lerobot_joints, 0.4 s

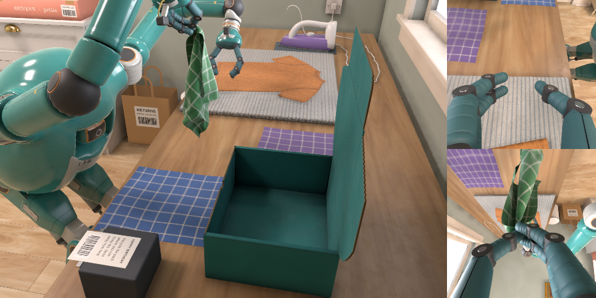R joints 147 43 -39 76 112 -97 -108, 467 67 1134, 2 66 -75, -98 -14 -16, 0, tips 0 -5 145, 12 -1 146, -12 4 146. L joints 106 128 -62 105 -29 82 -162, 418 377 903, 13 -63 -77, -98 -20 0, 40, tips 0 29 145, 12 -28 147, -12 -29 147. Torso joints 227. Base. Camera 953 -783 1382, -36 77 -53, 91 42 0
{"right_j1.pos": 146.8, "right_j2.pos": 43.1, "right_j3.pos": -38.9, "right_j4.pos": 75.5, "right_j5.pos": 112.4, "right_j6.pos": -96.9, "right_j7.pos": -108.3, "right_grip.pos": 0, "right_thumb_x.pos": 0.0, "right_thumb_y.pos": -4.7, "right_thumb_z.pos": 144.8, "right_index_x.pos": 11.5, "right_index_y.pos": -0.8, "right_index_z.pos": 146.3, "right_middle_x.pos": -11.5, "right_middle_y.pos": 4.0, "right_middle_z.pos": 146.2, "left_j1.pos": 105.5, "left_j2.pos": 128.3, "left_j3.pos": -62.4, "left_j4.pos": 104.7, "left_j5.pos": -29.1, "left_j6.pos": 81.8, "left_j7.pos": -162.3, "left_grip.pos": 32, "left_thumb_x.pos": 0.0, "left_thumb_y.pos": 29.1, "left_thumb_z.pos": 145.3, "left_index_x.pos": 11.5, "left_index_y.pos": -28.4, "left_index_z.pos": 146.9, "left_middle_x.pos": -11.5, "left_middle_y.pos": -28.6, "left_middle_z.pos": 146.7, "t1.pos": 227.5, "forward.pos": 0.0, "left.pos": 0.0, "turn_left.pos": 0.0}

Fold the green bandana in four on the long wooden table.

{"right_j1.pos": 146.9, "right_j2.pos": 43.1, "right_j3.pos": -38.9, "right_j4.pos": 75.5, "right_j5.pos": 112.3, "right_j6.pos": -96.8, "right_j7.pos": -108.2, "right_grip.pos": 0, "right_thumb_x.pos": 0.0, "right_thumb_y.pos": 25.0, "right_thumb_z.pos": 124.5, "right_index_x.pos": 11.5, "right_index_y.pos": -23.7, "right_index_z.pos": 131.3, "right_middle_x.pos": -11.5, "right_middle_y.pos": -19.0, "right_middle_z.pos": 133.2, "left_j1.pos": 105.5, "left_j2.pos": 128.4, "left_j3.pos": -62.4, "left_j4.pos": 104.9, "left_j5.pos": -29.0, "left_j6.pos": 81.4, "left_j7.pos": -162.0, "left_grip.pos": 32, "left_thumb_x.pos": 0.0, "left_thumb_y.pos": 28.9, "left_thumb_z.pos": 145.3, "left_index_x.pos": 11.5, "left_index_y.pos": -28.3, "left_index_z.pos": 147.0, "left_middle_x.pos": -11.5, "left_middle_y.pos": -28.4, "left_middle_z.pos": 146.8, "t1.pos": 227.5, "forward.pos": 0.0, "left.pos": 0.0, "turn_left.pos": 0.0}
